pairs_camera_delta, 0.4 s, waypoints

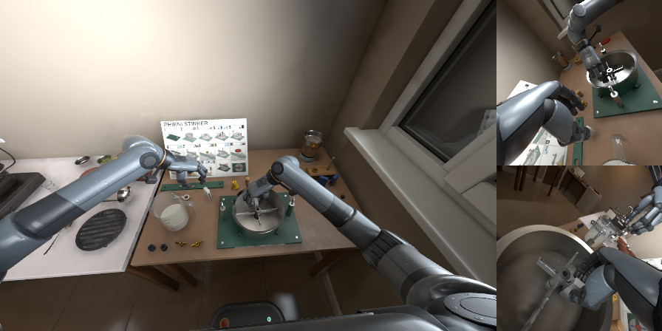R 31 157 709, -7 68 73, -97 11 -20, 22, tips 17 27 123, 25 66 125, 6 66 124, -13 40 66. L -202 64 623, 1 69 72, -87 35 -33, 34, tips 16 -21 124, 26 -72 125, 6 -72 125, -13 -41 66. Base. Head -4 46. Camera 698, 0 -69 -72

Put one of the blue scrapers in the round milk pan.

R: position x=+22 y=-36 z=-19 rotation rx=-0.2 ry=+6.5 rz=+6.7 grip=+1 thumb thumb_x=+0 thumb_y=-1 thumb_z=+0 index index_x=+0 index_y=+2 index_z=+0 middle middle_x=+0 middle_y=+2 middle_z=+0 ring ring_x=+0 ring_y=+0 ring_z=+0 | L: rotation rx=+0.2 ry=+0.2 rz=-0.5 grip=-1 thumb thumb_x=+0 thumb_y=-1 thumb_z=+0 index index_x=+0 index_y=+0 index_z=-1 middle middle_x=+0 middle_y=+0 middle_z=+0 ring ring_x=+0 ring_y=+0 ring_z=+0 | base forward=+0 left=+0 turn_left=+0.1 | head pan=-0.9 tilt=-0.6
